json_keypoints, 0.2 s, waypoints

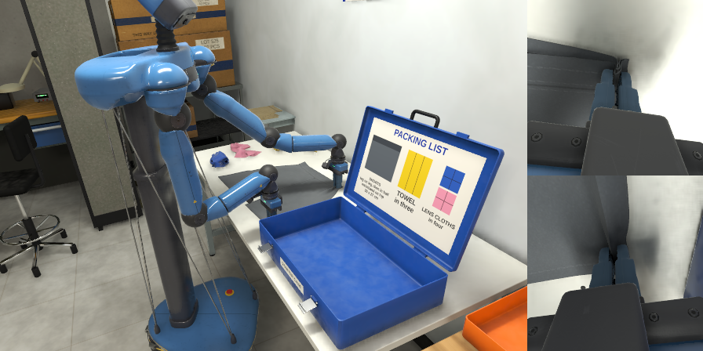R 353 -27 21, 1 1 -100, 52 -86 -1, 7. L 655 294 19, 0 0 -100, 52 -85 0, 8. Base. Camera 465 -1300 850, -9 90 -43, 100 7 -7
{"right": {"points": [351.8, -28.0, 140.7, 345.6, -15.0, 20.8, 359.7, -38.3, 20.7]}, "left": {"points": [655.2, 293.5, 138.8, 662.6, 281.8, 18.8, 648.3, 305.4, 18.8]}, "base": [0.0, 0.0, 0.000]}

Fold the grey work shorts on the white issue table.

{"right": {"points": [347.6, -24.1, 158.4, 344.2, -9.8, 38.4, 358.9, -33.6, 38.4]}, "left": {"points": [654.4, 296.5, 149.4, 661.9, 284.9, 29.4, 647.4, 308.4, 29.4]}, "base": [0.1, -0.1, 0.000]}
